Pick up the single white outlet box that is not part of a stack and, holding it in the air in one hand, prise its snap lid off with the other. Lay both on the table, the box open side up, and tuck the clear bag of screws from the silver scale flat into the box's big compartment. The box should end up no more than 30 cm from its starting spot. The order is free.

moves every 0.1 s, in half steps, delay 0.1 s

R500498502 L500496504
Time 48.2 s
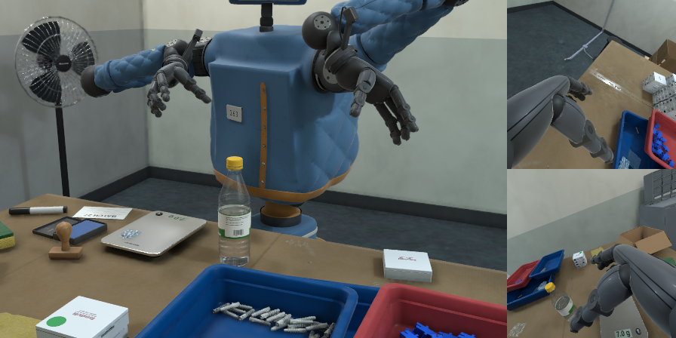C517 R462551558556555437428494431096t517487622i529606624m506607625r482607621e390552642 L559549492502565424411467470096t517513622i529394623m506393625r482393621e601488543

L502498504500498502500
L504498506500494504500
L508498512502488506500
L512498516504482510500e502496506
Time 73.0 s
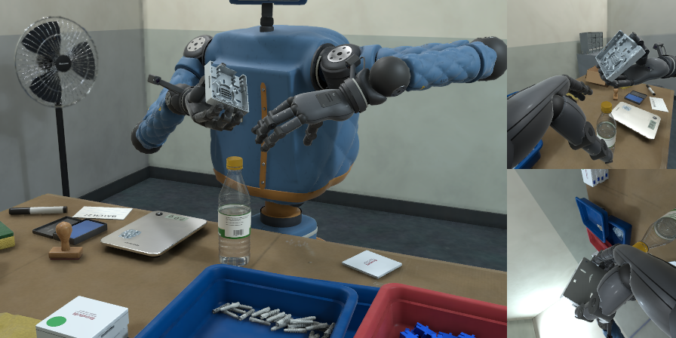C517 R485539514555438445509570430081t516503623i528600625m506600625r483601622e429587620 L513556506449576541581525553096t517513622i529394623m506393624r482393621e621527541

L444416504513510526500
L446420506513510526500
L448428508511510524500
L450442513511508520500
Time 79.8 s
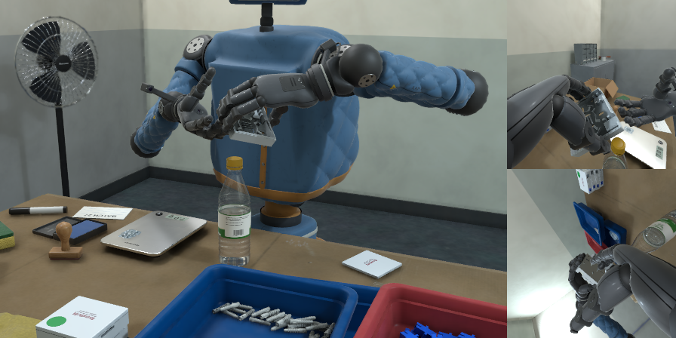C517 R479545521555438444509571430096t517487622i529606623m506607625r482607621e425592628 L500554492452577542584526548082t517503624i528404624m506403625r483403621e606540525

R469502537 L539580469481494473500
R465494541 L541584477483494473500
R463490545 L540586487483496475500
R461488547 L540588493483496477500
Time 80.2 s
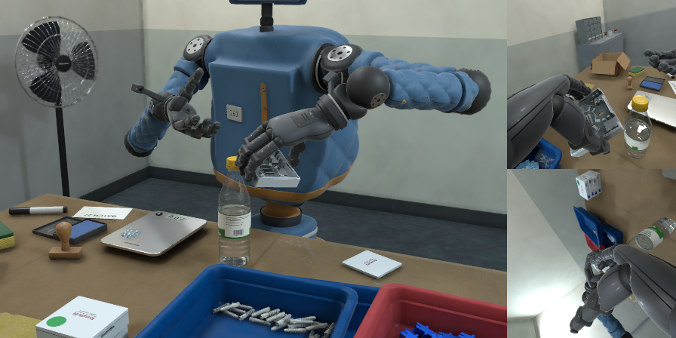C517 R471545529555438444509571430096t517487622i529606623m506607625r482607621e419593636 L510574485468590529586515549082t517503624i528404624m506403625r483403621e609540527

R459488547e481510539 L542588499485494478500
R461488547e493518540 L544588503485494478500
R461488547498500500500 L544588509487496480500
R461488547 L544586513487496482500
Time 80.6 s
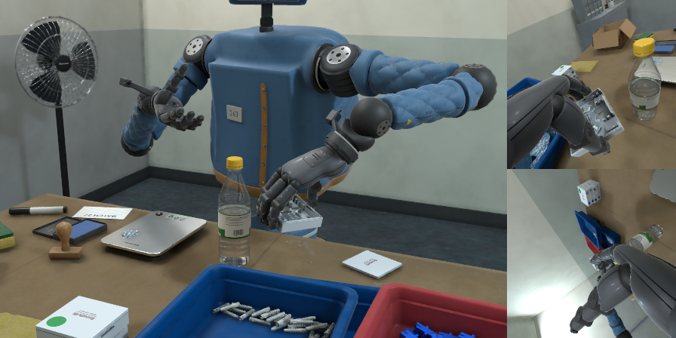C517 R462543539555438445509570430096t517487622i529606623m506607625r482607621e415595646 L520595485482597518586507551082t517503624i528404624m506403625r483403621e613538531

R459490547 L540586515487496482500
R459488547 L536580515488496484500
R461488547 L530568513492498488500
R461486547 L522552511494498492500
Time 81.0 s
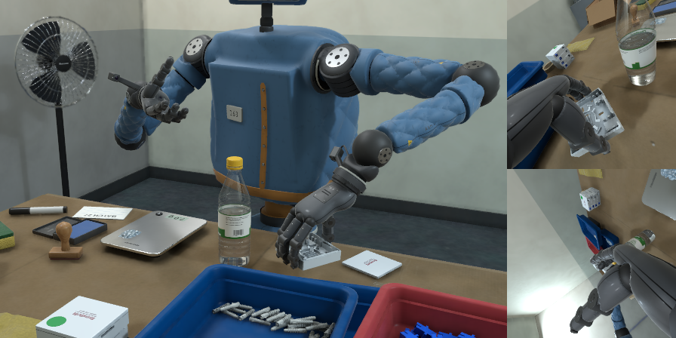C517 R453541549555437445509570429096t517487622i529606623m506607625r482607621e407593657 L528613487493599509585501553082t517503624i528404624m506403625r483403621e614537532

R461488547 L512538506
R461488545e466472553 L504528504
R465490539e471472549 L500522502
R471490533 L500516504
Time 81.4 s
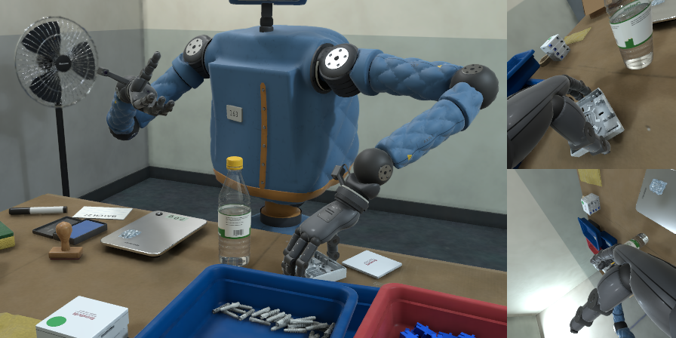C517 R445539558555437445509570429096t517487622i529606623m506607625r482607621e400587668 L530621488495600508585500553082t517503624i528404624m506403625r483403621e613539531

R481492525 L500508502
R490494516 L500504502
R496496508
Lt500481501m500505500r500504501
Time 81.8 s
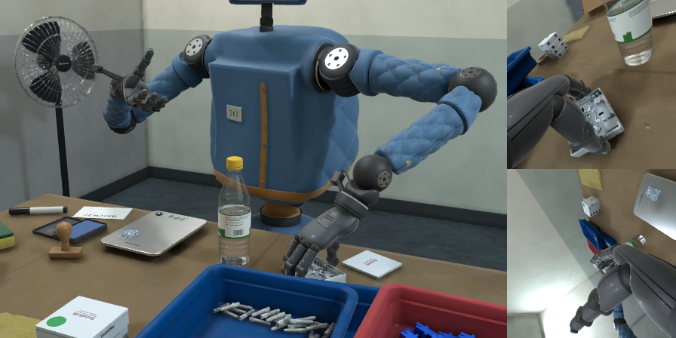C517 R442538561555437445509570429096t517487622i529606623m506607625r482607621e399585673 L530623488495600508585500553082t517503624i528404624m506403625r483403621e613540531

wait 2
Lt500487501i500508501m500503500r500502500
Lt500497500i500502500m500501500r500501500
Lt500501500i500499500m500499500r500499500
Lt501501500i500498500m500498500r500498500
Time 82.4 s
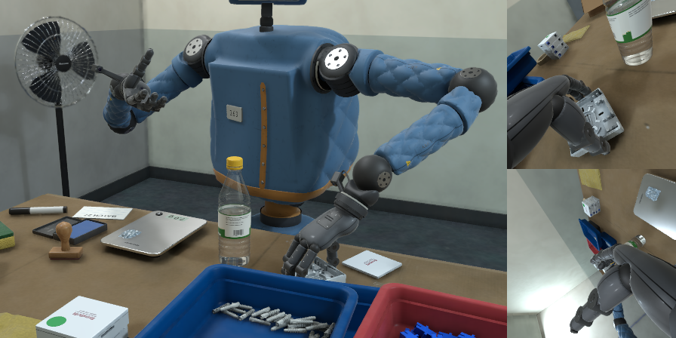C517 R442538561555437445509570429096t517487622i529606623m506607625r482607621e399585673 L530623488495600508585500553084t516504623i528403624m506403624r483403621e613540531

Lt501501500i500498500m500497500r500497500
Lt500502501i500497500m500497500r500497500
Lt500506500i500496501m500494500r499494500
Lt500507499i500495500m500493500r499493500
